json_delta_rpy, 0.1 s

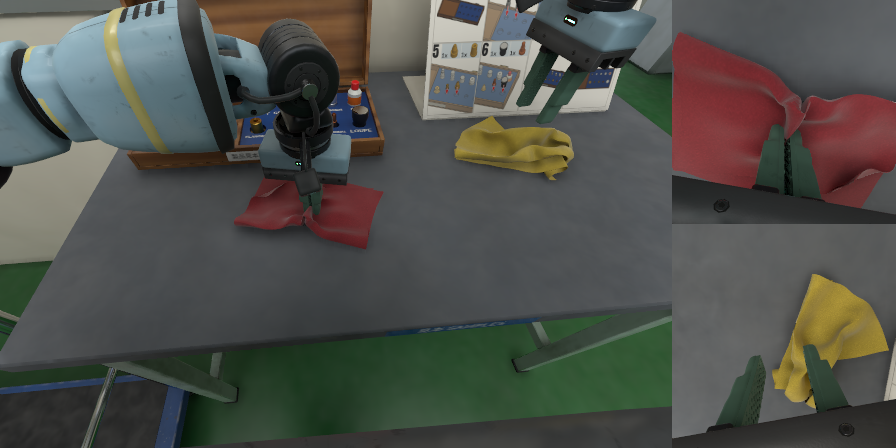R 592 -322 131, 0 -1 -100, 99 17 -1, 36. L 526 12 14, 0 0 -100, 19 98 0, 3. Base. Head -4 53. Camera 230 -5 355, 60 -4 -80, -7 -100 0

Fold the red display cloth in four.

{"left": {"position": {"x": 0.4, "y": 0.5, "z": 3.3}, "grip": 0.04}}
